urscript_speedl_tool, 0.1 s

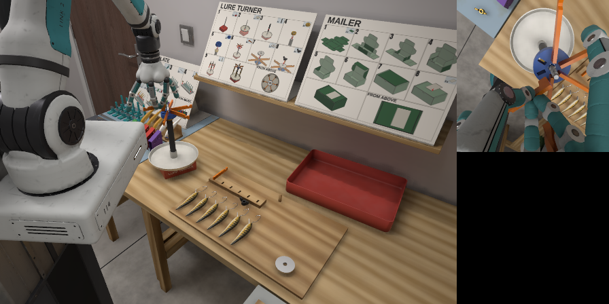R -245 456 973, 0 100 -1, 61 -1 -80, 2, tips 0 -9 146, 89 -29 145, 5 6 148, -7 6 147, -90 -29 145. Base. Camera 1561, 0 56 83, 100 1 0

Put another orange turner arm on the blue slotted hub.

speedl(in_tool([0.000, -0.025, 0.011, 0.01, 0.01, 0.29]), a=5)
rq_move(255)
set_thumb([0.000, 0.000, 0.000])
set_index([0.000, 0.000, 0.000])
set_middle([0.000, 0.000, 0.000])
set_ring([0.000, 0.000, 0.000])
set_little([0.000, 0.000, 0.000])
set_base([0.000, 0.000, 0.00])
